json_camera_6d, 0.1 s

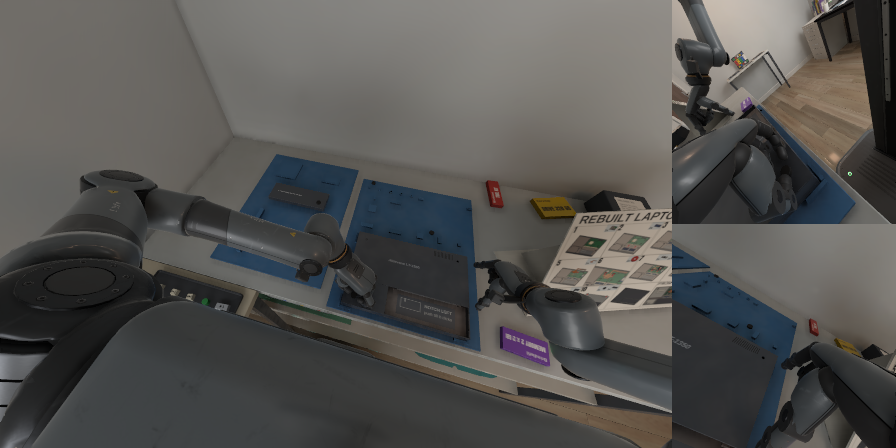R 383 158 589, -11 49 86, 37 -79 49, 69, tips 17 -13 122, 29 101 125, 6 44 75, -13 40 67. L 52 190 597, 0 60 80, -88 -38 29, 9, tips 17 -28 107, 26 -64 109, 6 -43 74, -13 -40 66. Base. Head 15 57. Camera 640, 0 -55 -84
{"right": {"position": [0.383, 0.158, 0.589], "rotation": [-0.922, -0.375, 0.099, 0.373, -0.785, 0.495], "gripper": 0.069, "thumb": [0.017, -0.013, 0.122], "index": [0.029, 0.101, 0.125], "middle": [0.006, 0.044, 0.075], "ring": [-0.013, 0.040, 0.067]}, "left": {"position": [0.052, 0.190, 0.597], "rotation": [-0.478, 0.701, -0.530, -0.878, -0.381, 0.288], "gripper": 0.009, "thumb": [0.017, -0.028, 0.107], "index": [0.026, -0.064, 0.109], "middle": [0.006, -0.043, 0.074], "ring": [-0.013, -0.040, 0.066]}, "base": [0.000, 0.000, 0.000], "head": [0.270, 0.990]}

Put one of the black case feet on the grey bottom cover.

{"right": {"position": [0.383, 0.159, 0.589], "rotation": [-0.922, -0.375, 0.099, 0.373, -0.785, 0.495], "gripper": 0.069, "thumb": [0.017, -0.013, 0.122], "index": [0.029, 0.105, 0.123], "middle": [0.006, 0.044, 0.075], "ring": [-0.013, 0.040, 0.067]}, "left": {"position": [0.056, 0.187, 0.591], "rotation": [-0.478, 0.701, -0.529, -0.878, -0.381, 0.289], "gripper": 0.009, "thumb": [0.017, -0.029, 0.107], "index": [0.025, -0.064, 0.109], "middle": [0.006, -0.043, 0.074], "ring": [-0.013, -0.040, 0.066]}, "base": [0.000, 0.000, 0.000], "head": [0.272, 0.990]}
